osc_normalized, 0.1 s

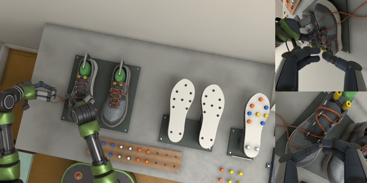R 582 71 83, 48 1 -87, 62 -71 34, 6, tips 0 -13 130, 12 10 130, -12 9 130. L 594 188 171, 26 -78 -57, 49 61 -62, 4, tips 0 11 130, 12 -10 131, -12 -9 131. Base. Camera 489 -206 1452, 13 4 -99, 19 -98 -1

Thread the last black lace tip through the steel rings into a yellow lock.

[-0.007, 0.004, 0.020, -0.082, -0.131, 0.164, 0.91, 0.000, 0.008, -0.001, 0.000, 0.000, 0.000, 0.000, 0.000, 0.000, 0.000, 0.000, 0.000, 0.000, 0.000, 0.000, 0.94, 0.000, 0.000, 0.000, 0.000, 0.000, 0.000, 0.000, 0.000, 0.000, 0.000, 0.000, 0.000]
